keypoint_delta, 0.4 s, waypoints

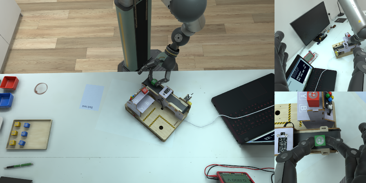R 45 877 495, -45 77 -45, -74 -3 68, 15, tips 0 -17 145, 23 77 145, 0 15 146, -23 87 141. L 485 478 634, -69 18 -70, -59 43 69, 126, tips 0 76 145, 23 -74 147, 0 -74 147, -23 -74 147. Camera 1030, -4 89 45, 100 4 0

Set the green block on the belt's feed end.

R495514497490500510511501489t500509497m500487495r500502499 L499500500501500499501500499
